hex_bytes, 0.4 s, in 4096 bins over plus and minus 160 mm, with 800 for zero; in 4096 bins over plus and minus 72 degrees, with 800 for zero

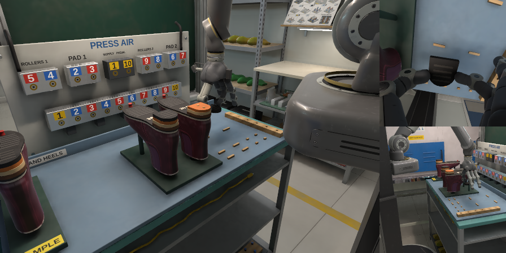R 86 328 865, -1 100 1, 64 0 77, 44, tips 0 -35 159, 30 103 172, 0 32 160, -30 102 173. Base. Camera 479, -1 42 91, 100 2 0

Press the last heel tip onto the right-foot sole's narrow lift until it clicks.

6E150A4777FE80186ECF580081B7EE8007DB8128007E07ED8007CE812800800800
